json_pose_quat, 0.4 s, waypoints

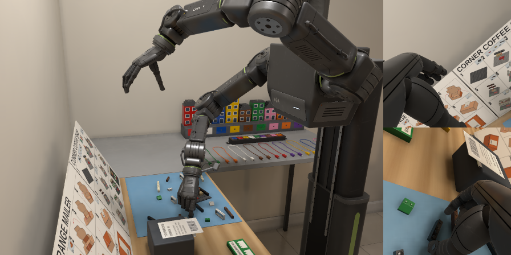R 420 -38 828, 0 0 -100, 46 89 0, 28, tips 13 12 105, 13 67 106, 5 37 62, -8 34 56, -18 33 50. L 568 -22 1250, 0 0 -100, -100 0 0, 81, tips 13 10 103, 18 -89 104, 3 -90 105, -11 -90 102, -24 -88 86. Base. Camera 697 897 1412, -27 -92 -29, -96 27 1
{"right": {"position": [0.420, -0.038, 0.828], "rotation": [0.001, 0.235, 0.972, 0.000], "gripper": 0.028, "thumb": [0.013, 0.012, 0.105], "index": [0.013, 0.067, 0.106], "middle": [0.005, 0.037, 0.062], "ring": [-0.008, 0.034, 0.056], "little": [-0.018, 0.033, 0.050]}, "left": {"position": [0.568, -0.022, 1.250], "rotation": [0.000, 0.707, -0.707, -0.001], "gripper": 0.081, "thumb": [0.013, 0.010, 0.103], "index": [0.018, -0.089, 0.104], "middle": [0.003, -0.090, 0.105], "ring": [-0.011, -0.090, 0.102], "little": [-0.024, -0.088, 0.086]}, "base": [0.000, 0.000, 0.000]}

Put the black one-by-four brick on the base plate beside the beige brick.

{"right": {"position": [0.420, -0.038, 0.816], "gripper": 0.017, "thumb": [0.013, 0.019, 0.105], "index": [0.013, 0.059, 0.106], "ring": [-0.008, 0.034, 0.054], "little": [-0.018, 0.032, 0.048]}, "left": {"position": [0.569, -0.022, 1.250]}}
